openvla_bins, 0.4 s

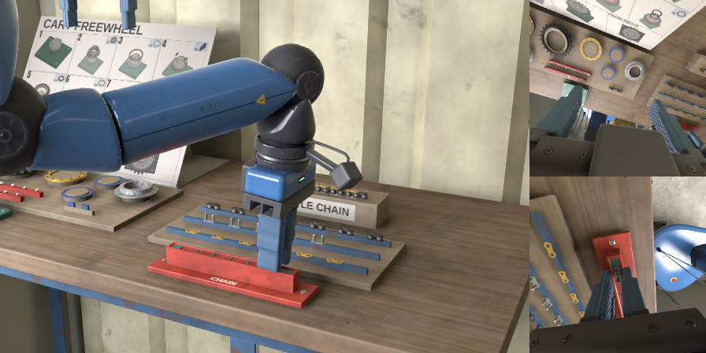R 12 98 893, -8 93 35, -46 28 -84, 16. L -265 -250 1164, 0 95 31, 95 10 -29, 94. Base. Camera 420, 0 -95 -31

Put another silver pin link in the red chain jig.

132 115 131 127 128 127 43 128 128 128 128 128 128 255 128 128 128
